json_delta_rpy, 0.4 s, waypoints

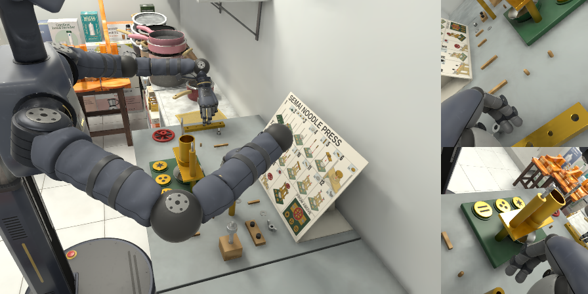R 508 -235 130, 0 0 -100, -47 88 1, 33, tips 14 23 124, 24 71 125, 6 71 125, -10 40 66, -21 39 59. L 576 275 46, 0 1 -100, 2 100 1, 40, tips 15 -20 124, 23 -75 125, 6 -74 125, -10 -41 66, -21 -39 60. Base. Camera 224 -850 726, 29 76 -57, 94 -34 4

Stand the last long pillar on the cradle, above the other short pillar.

{"right": {"position": {"x": 0.0, "y": 0.5, "z": -22.6}, "rotation": {"roll": -0.1, "pitch": -0.2, "yaw": -0.5}, "thumb": {"thumb_x": 0.1, "thumb_y": 0.0, "thumb_z": 0.0}, "index": {"index_x": 0.0, "index_y": 0.4, "index_z": 0.0}, "middle": {"middle_x": 0.0, "middle_y": 0.7, "middle_z": 0.0}, "ring": {"ring_x": 0.0, "ring_y": 0.1, "ring_z": 0.0}, "little": {"little_x": 0.2, "little_y": -0.1, "little_z": 0.1}}, "left": {"position": {"x": 0.0, "y": 0.3, "z": 0.0}, "rotation": {"roll": 0.1, "pitch": 0.1, "yaw": -0.1}, "thumb": {"thumb_x": 0.1, "thumb_y": 0.3, "thumb_z": 0.1}, "index": {"index_x": 0.5, "index_y": 0.1, "index_z": 0.1}, "middle": {"middle_x": 0.0, "middle_y": -0.2, "middle_z": 0.1}, "ring": {"ring_x": 0.0, "ring_y": -0.1, "ring_z": 0.1}, "little": {"little_x": 0.2, "little_y": 0.0, "little_z": 0.1}}}
